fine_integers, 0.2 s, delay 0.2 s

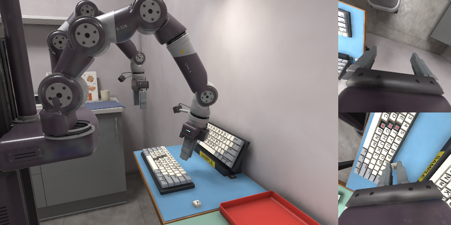R 408 -232 68, -16 25 -95, 85 53 -1, 17. L 382 177 177, 0 0 -100, 0 100 0, 94. Base. Camera 67 -816 369, 42 88 -22, 90 -44 -2
40797,-23247,6778,-13926,-25043,-2070,1710,38232,17732,17728,-1,-31390,-40,9400,0,0,0

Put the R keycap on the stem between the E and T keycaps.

38078,-14661,6433,-3681,-28050,-583,1215,38203,17843,17714,-2,-31398,-20,9400,6,1,1
